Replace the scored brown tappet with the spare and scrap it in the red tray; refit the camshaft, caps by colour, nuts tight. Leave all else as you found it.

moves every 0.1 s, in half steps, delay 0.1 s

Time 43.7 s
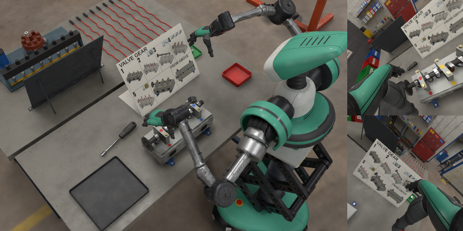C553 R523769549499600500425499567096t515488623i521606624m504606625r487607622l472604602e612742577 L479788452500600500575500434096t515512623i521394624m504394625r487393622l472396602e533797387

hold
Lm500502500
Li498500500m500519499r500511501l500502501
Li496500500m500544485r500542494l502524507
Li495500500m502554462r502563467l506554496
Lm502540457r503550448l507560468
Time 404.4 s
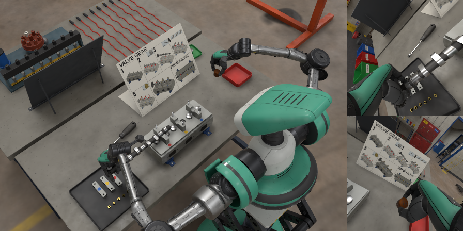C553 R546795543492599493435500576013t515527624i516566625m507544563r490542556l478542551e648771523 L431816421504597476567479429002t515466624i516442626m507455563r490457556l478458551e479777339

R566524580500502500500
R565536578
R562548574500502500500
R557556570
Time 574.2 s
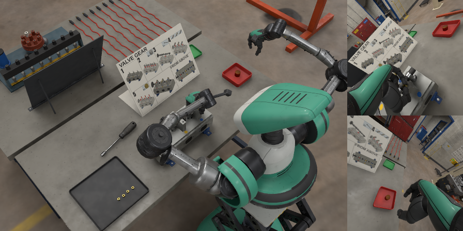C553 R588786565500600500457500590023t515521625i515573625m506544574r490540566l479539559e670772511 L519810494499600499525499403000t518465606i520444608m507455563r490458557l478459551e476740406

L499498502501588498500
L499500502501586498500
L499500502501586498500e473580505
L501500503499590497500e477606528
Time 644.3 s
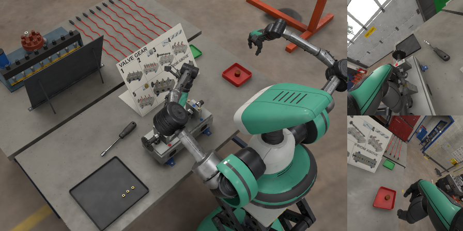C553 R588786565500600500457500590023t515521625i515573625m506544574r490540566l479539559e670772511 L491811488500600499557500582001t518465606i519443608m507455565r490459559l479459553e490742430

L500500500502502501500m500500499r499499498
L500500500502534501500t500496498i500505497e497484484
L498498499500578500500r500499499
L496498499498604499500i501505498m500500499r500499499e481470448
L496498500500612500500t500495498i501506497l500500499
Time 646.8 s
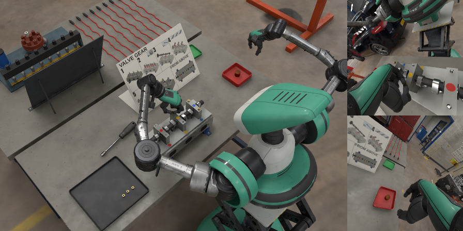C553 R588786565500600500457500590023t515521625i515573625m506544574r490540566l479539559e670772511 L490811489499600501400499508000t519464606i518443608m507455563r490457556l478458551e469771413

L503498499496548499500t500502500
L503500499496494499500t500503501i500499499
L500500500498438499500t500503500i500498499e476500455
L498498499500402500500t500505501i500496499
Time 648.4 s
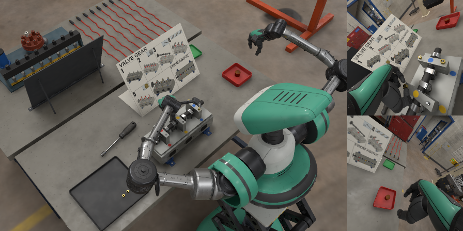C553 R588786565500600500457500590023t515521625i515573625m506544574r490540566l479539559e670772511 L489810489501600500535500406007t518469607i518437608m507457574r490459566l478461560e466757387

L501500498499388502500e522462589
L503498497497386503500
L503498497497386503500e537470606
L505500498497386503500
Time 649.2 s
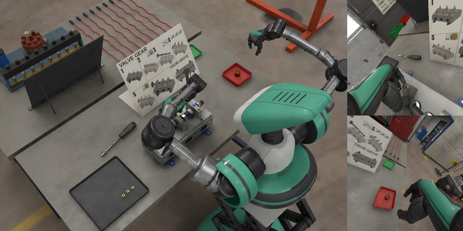C553 R588787565500600500457500590023t515521625i515573625m506544574r490540566l479539559e670772511 L490811488500600501590499543002t517466606i518441607m507457574r490459566l478461560e485741424

L502496501497410501500t501502499i500501500
L502500501498456499500t501498498i501502498m500500499r500500499l501500499
Lt501494497i501505496m500500497r500500497l501500497
Lt500494497i501506496
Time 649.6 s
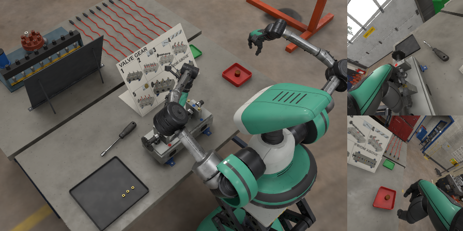C553 R587787566500600500457500590023t515521625i515573625m506544574r490540566l479539559e669772511 L490811488500600500557500582001t518466605i519443607m507457573r490459565l479461559e490742429

Lt500494498i501507497m500500497r500500497l501500497
Lm500500497r500500497l500500498
L503498499500508500500t500494498i501508497m500500497l500500498
L501498498500546500500m500500497r500500497l500500498
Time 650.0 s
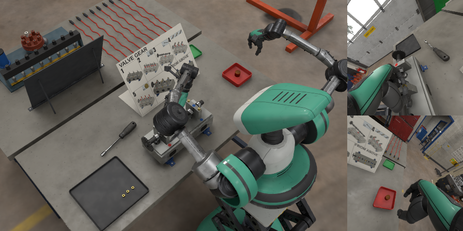C553 R588786565500600500457500590023t515521625i515573625m506544574r490540566l479539559e670772511 L490811488500600500558500581000t518464606i519443607m507457569r490459561l479461555e489742429

L498500499500588500500t500494497m500500497l500499498e487472461
L498500499500608500500m500500497r500499497l500499498
L498498499500612500500
L498498499501614498500m500499498r500499498l500499498e460488419
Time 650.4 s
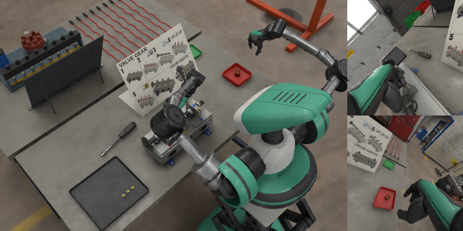C553 R588786565500600500457500590023t515521625i515573625m506544574r490540566l479539559e670772511 L490811488500600500595500531000t518465606i518444608m507457565r490459558l479460553e484737418

L497498501501614498500
L497498501500614500500e455512404
L497498501500612500500m500499499r499499499l500499499
L497500501501612498500e458540401
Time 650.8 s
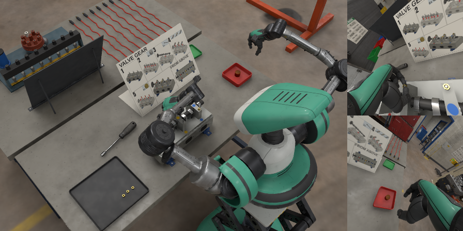C553 R588787565500600500457500590023t515521625i515573625m506544574r490540566l479539559e670772511 L489811488500600499586500449000t518465606i519444608m507456564r490458557l478459551e475739399

L497500501501612498500
L497498501503602499500
L497498501503592499500e482542457
L497498501501586498500
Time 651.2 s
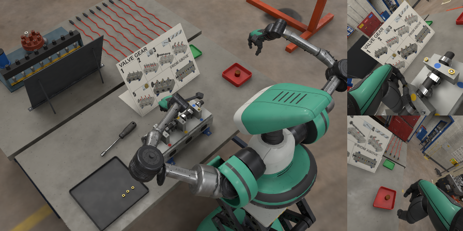C553 R588786565500600500457500590023t515521625i515573625m506544574r490540566l479539559e670772511 L489811489499600499526500403001t518465606i519444608m507455563r490458556l478458551e469749385

L499498504501586498500e479560492
L499498504501588496500e475582510
L499498502501594496500e481588529
L499500502501602498500
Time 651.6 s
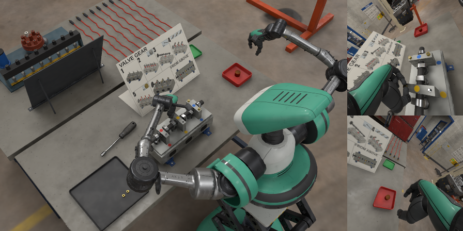C553 R588786565500600500457500590023t515521625i515573625m506544574r490540566l479539559e670772511 L489810489499600499470499405001t518466606i519445608m507455563r490458556l478458551e465759384

L499500502499608497500
L499500502499610497500
L501500503499612497500
L502500501499614497500i501506496e528508607
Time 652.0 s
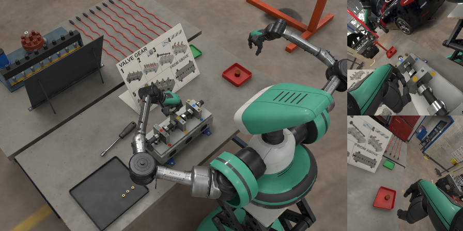C553 R588786565500600500457500590023t515521625i515573625m506544574r490540566l479539559e670772511 L490811489499600500407499463000t519465606i519444608m507455563r490458556l478458551e466770404

L502500501499614497500t500497498i501503498
L502498501498612499500t500501500i500501500e545492602
L502498501496580499500t500502500i500499500
Lt500503501i500499500
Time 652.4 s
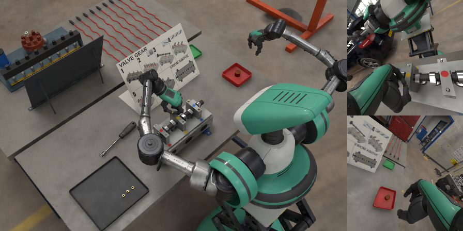C553 R588786565500600500457500590023t515521625i515573625m506544574r490540566l479539559e670772511 L490811489500600501406499534001t519465606i519443608m507455563r490458556l478458551e472770419

L498500499497476501500t500503500i500498499
L496500499499424502500t500504500i500496499
L496500499500396500500t500502500e459504410
L496498499501388498500i499496500m500501503r500501502l500501502
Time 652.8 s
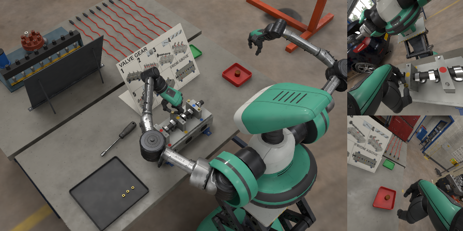C553 R588787566500600500457500590023t515521625i515573625m506544574r490540566l479539559e670772511 L490811490499600500401499514007t519469606i518440608m507455563r490458556l478458551e469771413

L498498499501388498500t499499500m500500506r500501504l500501503e470492397
L499498497501388498500m500500506r500503505l501502506
L499498497501388498500t499500500m499500506r500501506l501501503
L499498497501390498500m499501505e496474419
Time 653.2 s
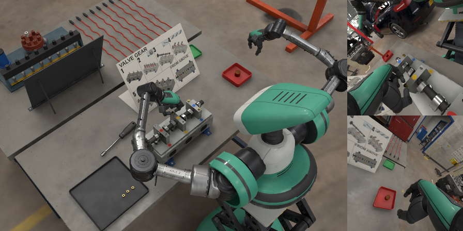C553 R588786565500600500457500590023t515521625i515573625m506544574r490540566l479539559e670772511 L489811490499600499416499446008t518469606i518437608m507455568r490459560l478459554e465769397

L501498498503396499500m500500502r500499503l500500502
L501498498502402501500m500500502r500500502
L501500498500406500500i500501500r500500502
L501500498500404500500l500500501
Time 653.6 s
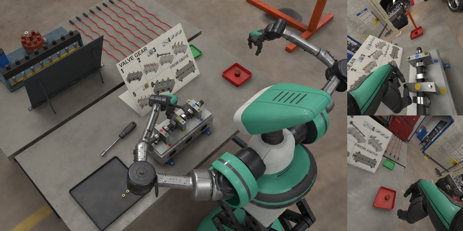C553 R588786565500600500457500590023t515521625i515573625m506544574r490540566l479539559e670772511 L489811489499600499477499403008t518469606i518436608m506456572r490460565l478460557e464764384

L501500498502402501500m500500501l500500501
L501498498501396503500e510460547
L501498498499390502500
L501498498499388502500e524458590
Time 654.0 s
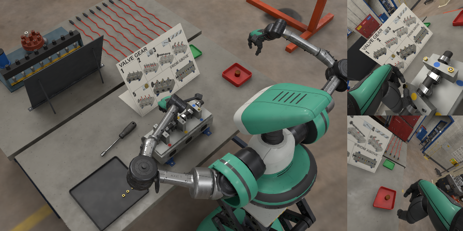C553 R587786565500600500457500590023t515521625i515573625m506544574r490540566l479539559e670772511 L489810488501600500556500417008t518469606i518437608m506456574r490460566l478460558e467755392

L503500499499388502500l501501501
L503500499499388504500
L503500497497388503500t500498500i500502500e547476603
L505500498497386501500t500495500i501505500e562454591
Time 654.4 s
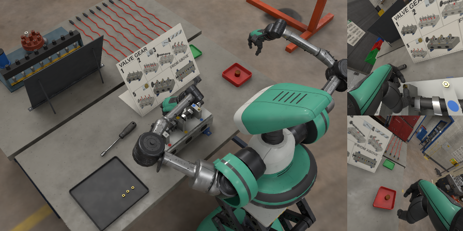C553 R588786565500600500457500590023t515521625i515573625m506544574r490540566l479539559e670772511 L489811488500600501597500474008t518469606i518437608m506456574r490460566l479461559e472751407

L505498498497386501500i501505500e579436581
L503498499497388501500i501505500e578448572
L502496501499392502500t500503500i500505500
L502498501499428502500t500501499i500502499e525506535
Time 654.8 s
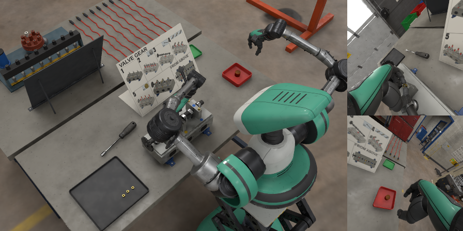C553 R588786566500600500457500590023t515521625i515573625m506544574r490540566l479539559e670772511 L490811488500600500578500562001t518465607i519442608m506456574r490460566l479461559e488741427

Lt501497498i501504497m500500497r500500497l500500498
L500498500t501493497i502506496l501500497
Li501506496m500500497r500500497
L502498501500500500500t500493497i501507496m500500497r500500497l501499497
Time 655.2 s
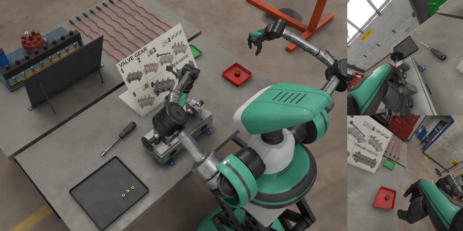C553 R587786565500600500457500590023t515521625i515573625m506544574r490540566l479539559e670772511 L490811488500600500563500578000t518465605i520444607m506456571r490460563l479461557e489742429

Lm500500497r500500497
L500498500500520500500t501491496i502510495m500500497r500500497l500500498
L498498499500564500500m500500497r500500497l500500498
L498498499501598498500t501491495i501511494m500500497l500500498e477474447
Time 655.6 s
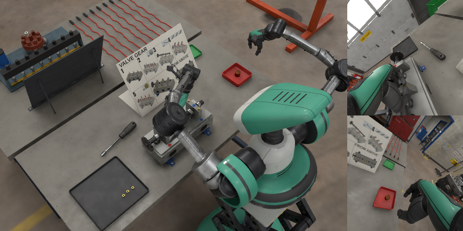C553 R588786565500600500457500590023t515521625i515573625m506544574r490540566l479539559e670772511 L490811488500600500572500570000t518464606i521444608m506456568r490460560l479460554e488740426

L498498499501610498500t501490495i500511494m500500497r500499497l500499498
L496500500500610500500m500500497e464484425
L497500501500610500500
L497498501500610500500m500499498r500499499l500499499e456508407
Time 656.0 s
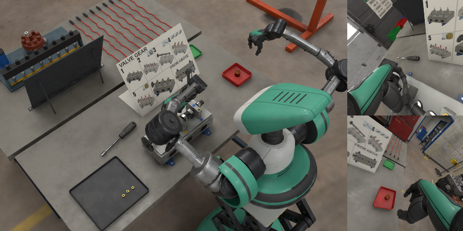C553 R588786565500600500457500590023t515521625i515573625m506544574r490540566l479539559e670772511 L490811488500600500600500496000t517464606i523445608m506456564r490459557l479459552e480737410

L497500501501610498500
L497500503501610498500e457536403
L497500503501612498500t503489495r499499499
L499500502501606498500e472544426
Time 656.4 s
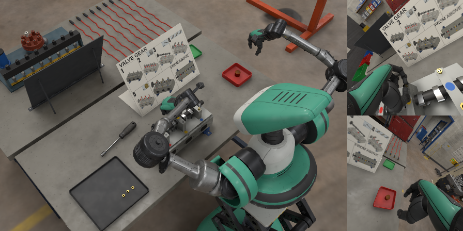C553 R588786565500600500457500590023t515521625i515573625m506544574r490540566l479539559e670772511 L489810489500600500565500424000t517465606i523445608m506455562r490458556l478458551e471744391

L499500502501598498500
L499500504501590498500
L499500504501586498500
L500498504501586498500e479568505
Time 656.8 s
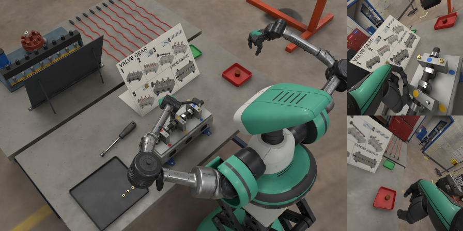C553 R588786565500600500457500590023t515521625i515573625m506544574r490540566l479539559e670772511 L489810489499600499507499400000t518464606i523445608m506455562r490458556l478458551e468751384

Re499500502 L500500504501588498500t503489494i498511492r500499500e479582522
L499500502499596497500
L499500502498604499500
L501500503499608497500i501510494
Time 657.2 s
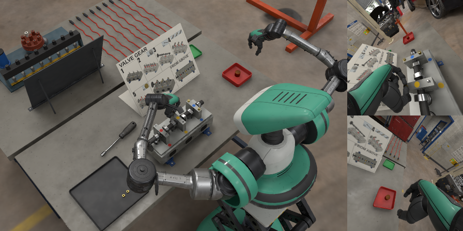C553 R588786565500600500457500590023t515521625i515573625m506544574r490540566l479539559e670772511 L489810489499600500436499423000t520465607i519444608m506455562r490457556l478458551e464766392

L502500501499610497500e514520595
L502500501499612497500
L503500499497612497500e534500609
L503500499496612499500e542490603
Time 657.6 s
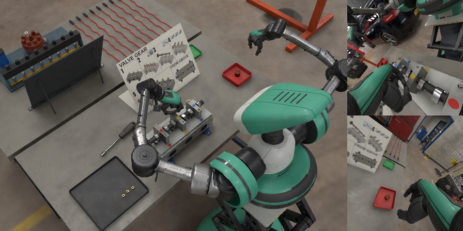C553 R588786565500600500457500590023t515521625i515573625m506544574r490540566l479539559e670772511 L490810489499600501401499484000t521464606i518444608m506455562r490457556l478458551e467769406

L503500499497598501500t500493497i502507496
Lt500498499i500502499
L500500500498496499500t500501500i500499500
L497500501498442499500t500502500i499499500e479498458
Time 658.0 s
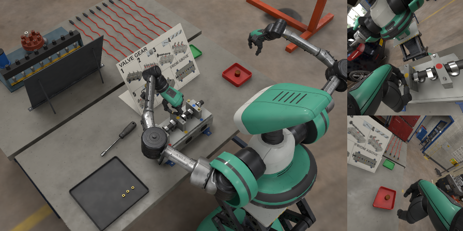C553 R588786566500600500457500590023t515521625i515573625m506544574r490540566l479539559e669772511 L490811489500600501410499544000t521464606i519443609m506455562r490457556l478458551e473768421

L497500501498418499500t500503501i500498500
L499498497498444499500t500503500i500498500
Lt499504501i499494499m500501503r500501502l500501501
Lt498502500m500501506r500500504l500501503
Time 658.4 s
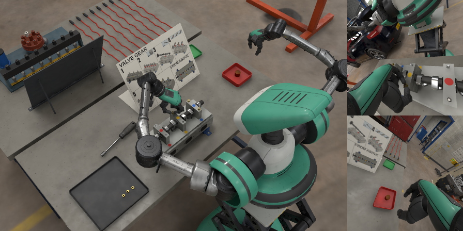C553 R588786565500600500457500590023t515521625i515573625m506544574r490540566l479539559e670772511 L490811489499600500400499505005t521468607i518440609m506455562r490457556l478458551e469768412

Li500497499m500500507r500501503
Lt498500499m500500506r500503504l501501506
Li500501500m500500505r500502504
L501500498m500501504r500502504l500500503
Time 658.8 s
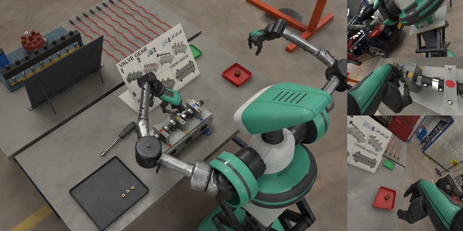C553 R588787566500600500457500590023t515521625i515573625m506544574r490540566l479539559e670772511 L490811489500600500400500504008t518469607i518436608m506456570r490460561l478460556e469768412

L501500498m500500502r500500502l500500502
Lm500500502r500500502
hold
Lr500500502l501501501
L501500498500498500500
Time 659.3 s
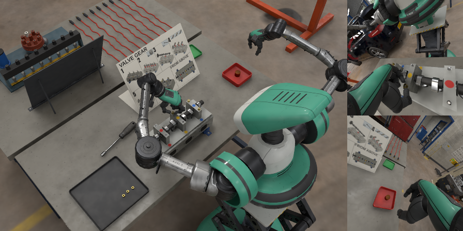C553 R588786565500600500457500590023t515521625i515573625m506544574r490540566l479539559e670772511 L490811489500600500400500504008t518469606i518437608m506457574r490460565l478460559e469768412

L500500500500468500500
L497500501500428500500e480490433
L496498499500404500500
L497498497500398500500t500499500i500501500
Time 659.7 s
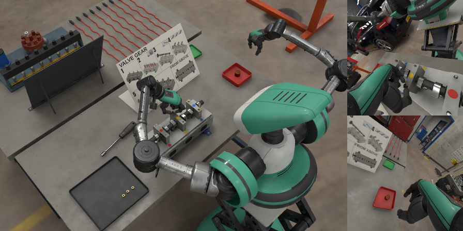C553 R588787566500600500457500590023t515521625i515573625m506544574r490540566l479539559e670772511 L490811489499600499405499470008t518469606i518437608m506456574r490460566l479461560e466767401

L499498497503428499500t500495500i501505500
L501498498503470499500
L502500501500496500500i501505500
L501500503500506500500i501505500
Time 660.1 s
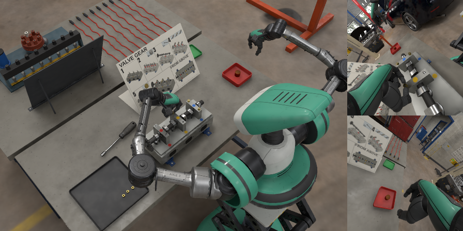C553 R588786565500600500457500590023t515521625i515573625m506544574r490540566l479539559e670772511 L489811489500600500425500434001t518465606i519441608m506456574r490460566l479461560e464766393

L500500500500528500500t500504500i500505500e502500522
L501500498500556500500t500502499i500501499
L502500501500572500500t500496497i500505496m500500498r500499498l500499498
L502500501501576498500t501491496i502509494r500500498l500500498e515504568
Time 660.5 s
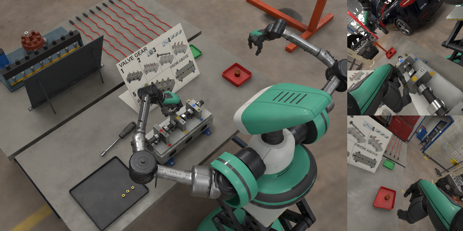C553 R588786565500600500457500590023t515521625i515573625m506544574r490540566l479539559e670772511 L490811489499600500409499458002t518467606i518443609m506456574r490460566l479461560e466768401

L501500498501550498500t500493497i501507496m500500498r500500498
L501498498500514500500t500499500i500500498m500501500r500500501
L499500497499496502500t499503501i499495500m500500502l500500501
L498500499499492502500t499504501i499494500
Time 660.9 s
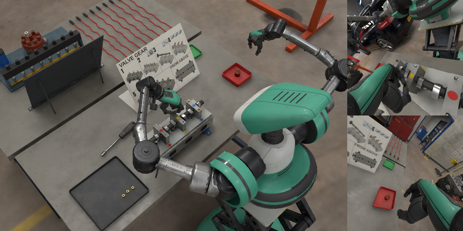C553 R588787566500600500457500590023t515521625i515573625m506544574r490540566l479539559e670772511 L490811489500600500401500484001t518465606i519443607m507457573r490460565l479461558e467767406

Lt499504501i499494501r500500501
Lt500502500i500497500
Li500499500
hold
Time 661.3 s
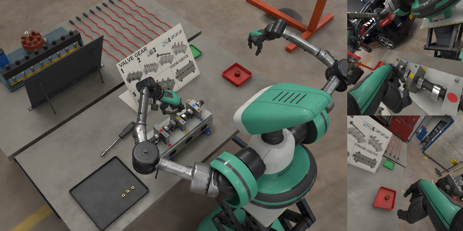C553 R588786566500600500457500590023t515521625i515573625m506544574r490540566l479539559e670772511 L490811489499600500402499482008t517470606i518436608m507456574r490460566l478461559e467767406

L501498498
L501486498
L499470497
L489462483501484498500
L476464461499464497500
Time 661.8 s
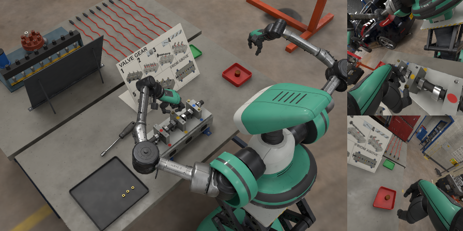C553 R588786566500600500457500590023t515521625i515573625m506544574r490540566l479539559e670772511 L489807489499600500402499481008t517469606i518436608m507456574r490460566l478461559e466766403

L457474437500448500500
L447484420500438500500e491496371
L443492412501432498500
L442496410500430500500
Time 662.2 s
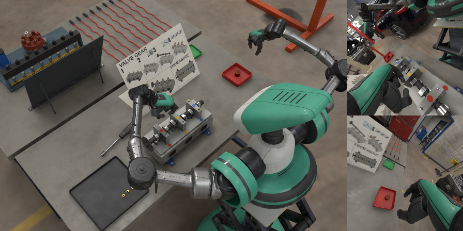C553 R588786565500600500457500590023t515521625i515573625m506544574r490540566l479539559e670772511 L480802475500600500418500443008t517469606i518436608m507456574r490460566l478461559e464766378

L442500410498432499500
L443500412498432499500
L443500412500432500500
L442498410500432500500
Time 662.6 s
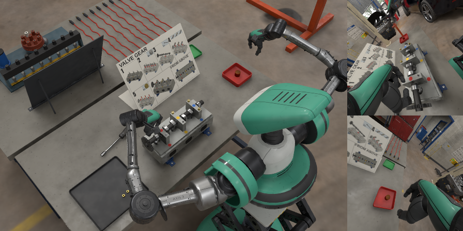C553 R588786565500600500457500590023t515521625i515573625m506544574r490540566l479539559e670772511 L467802456500600500457500410008t517469606i518436608m507456574r490460566l478461559e471771352

L442500410498432499500
L443504412498432499500
L445514413498432499500
Re500498500 L444526415498430499500e558534441
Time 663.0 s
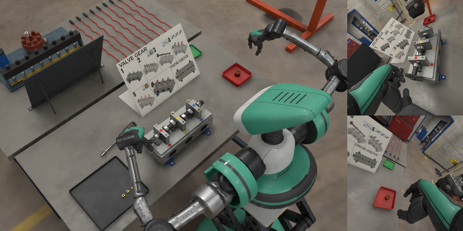C553 R588786565500600500457500590023t515521625i515573625m506544574r490540566l479539559e670772511 L454803436501600501507501400008t517469606i518436608m507456574r490460566l478461559e483778334

L448542421499430502500
L455556427499432502500
L462572437498438499500
L465582446498444499500e538508474
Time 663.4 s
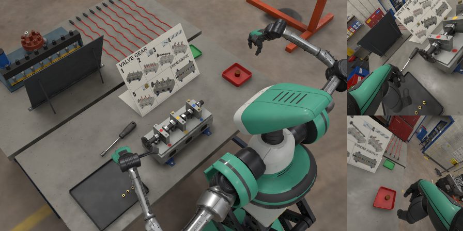C553 R588786565500600500457500590023t515521625i515573625m506544574r490540566l479539559e670772511 L445811421500600501550501414008t517469606i518436608m507456574r490460566l478461559e493782326

L470586455497462501500e530508481
Re500496500 L474584460e525506486
L478576466e517504489
L483568472500500500500
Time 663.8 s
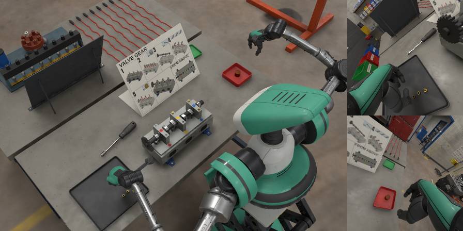C553 R587786566500600500457500590023t515521625i515573625m506544574r490540566l479539559e670772511 L437830410500600500572500431008t517470606i518436608m507456574r490460566l478461559e501784321

L491562479
L495548492
L499534497
L500516500
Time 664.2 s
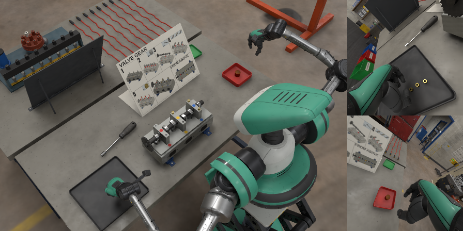C553 R588786565500600500457500590023t515521625i515573625m506544574r490540566l479539559e670772511 L435842407501600500572500431008t517469606i518436608m507456574r490460566l478461559e501784321

L500506500
hold
hold
hold
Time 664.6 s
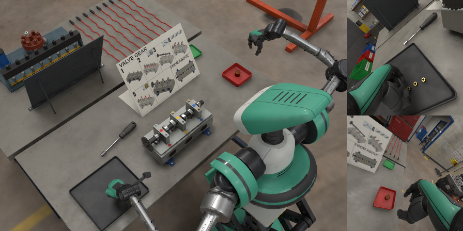C553 R588786565500600500457500590023t515521625i515573625m506544574r490540566l479539559e670772511 L435844407500600500572500431008t517469606i518436608m507456574r490460566l478461559e501783321

hold
hold
L501498503
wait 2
L503512497
L504524495
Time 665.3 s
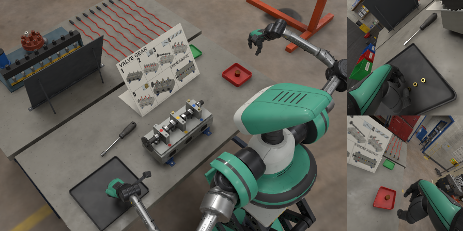C553 R588786565500600500457500590023t515521625i515573625m506544574r490540566l479539559e670772511 L435844407500600500572500431008t517469606i518436608m507456574r490460566l478461559e501783321

L504526495e501508498
L503520499
hold
hold
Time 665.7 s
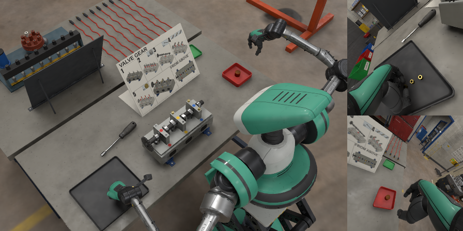C553 R588786565500600500457500590023t515521625i515573625m506544574r490540566l479539559e670772511 L436849406500600500572500431008t517469606i518436608m507456574r490460566l478461559e501784321

hold
Lt500495500i500505500
hold
Li500505500
Li501505500
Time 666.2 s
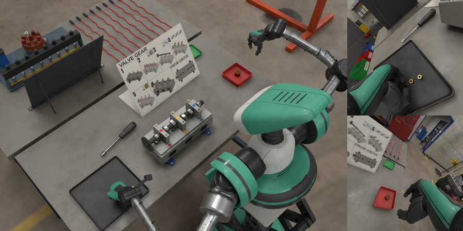C553 R588786565500600500457500590023t515521625i515573625m506544574r490540566l479539559e670772511 L436849406500600500572500431002t517465606i518441608m507456574r490460566l478461559e501784321

Lt500499500i501505500
Lt500502499i500501499
Lt501499498i500502498m500500498r500499498l501500499
Lt501498498m500500497r500500497l501500497
